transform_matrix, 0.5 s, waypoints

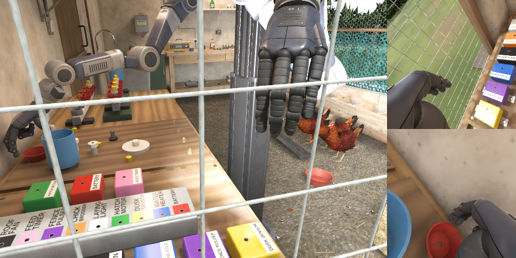R 686 -24 898, 0 0 -100, 99 12 0, 81, tips 15 -1 125, 24 94 126, 6 95 126, -10 41 66, -22 39 60. L 322 552 1110, 0 0 -100, -77 -64 0, 96, tips 15 12 123, 21 -106 124, 4 -106 125, -13 -107 122, -28 -104 102. Base. Camera 578 801 1221, -43 -82 -38, -88 47 -2
right matrix: -0.117 0.993 0.002 0.686 0.993 0.117 -0.003 -0.024 -0.003 0.001 -1.000 0.898; gripper: 0.081; thumb: 0.015 -0.001 0.125; index: 0.024 0.094 0.126; middle: 0.006 0.095 0.126; ring: -0.010 0.041 0.066; little: -0.022 0.039 0.060
left matrix: 0.641 -0.767 -0.002 0.322 -0.767 -0.641 -0.001 0.552 -0.001 0.002 -1.000 1.110; gripper: 0.096; thumb: 0.015 0.012 0.123; index: 0.021 -0.106 0.124; middle: 0.004 -0.106 0.125; ring: -0.013 -0.107 0.122; little: -0.028 -0.104 0.102
base: 0.000 0.000 0.000

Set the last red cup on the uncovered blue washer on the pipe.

right matrix: -0.117 0.993 0.003 0.686 0.993 0.117 -0.003 -0.024 -0.003 0.002 -1.000 0.888; gripper: 0.051; thumb: 0.015 0.005 0.125; index: 0.023 0.087 0.126; middle: 0.006 0.086 0.125; little: -0.021 0.039 0.060
left matrix: 0.641 -0.767 -0.002 0.322 -0.767 -0.641 0.000 0.552 -0.001 0.001 -1.000 1.109
